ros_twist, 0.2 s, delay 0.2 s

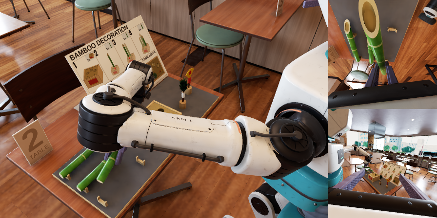R 326 -385 1084, 45 89 -7, 89 -45 -2, 128. L 406 411 824, -16 52 -84, -86 -50 -14, 23. Base. Camera -74 598 1464, 59 -46 -67, -61 -79 0

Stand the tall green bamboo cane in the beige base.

right_twist: {linear: {x: 0.000, y: 0.000, z: 0.000}, angular: {x: 0.00, y: 0.00, z: 0.00}}
right_gripper: {position: 0.128}
left_twist: {linear: {x: 0.062, y: -0.055, z: 0.054}, angular: {x: -0.26, y: -0.52, z: 0.43}}
left_gripper: {position: 0.000}
cmd_vel: {linear: {x: 0.000, y: 0.000}, angular: {z: 0.00}}
